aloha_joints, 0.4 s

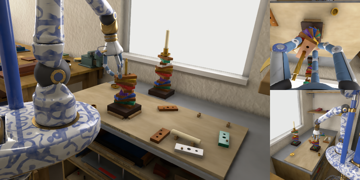R joints -9 -1 23 127 -9 48 -47, 363 153 214, 15 -5 -99, 10 99 -4, 40, tips 0 -50 148, 15 10 147, -15 9 147. Torso joints 577. Base. Camera -49 -721 499, 48 80 -36, 87 -49 5
[-0.151, -0.021, 0.405, 2.223, -0.158, 0.842, -0.815, 0.28, 0.000, -0.050, 0.148, 0.015, 0.010, 0.147, -0.015, 0.009, 0.147, 0.577, 0.000, 0.000, 0.000]

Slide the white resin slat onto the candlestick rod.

[-0.166, -0.176, 0.400, 2.131, -0.072, 1.077, -0.831, 0.71, 0.000, -0.067, 0.147, 0.047, 0.027, 0.147, -0.046, 0.027, 0.147, 0.577, 0.000, 0.000, 0.000]
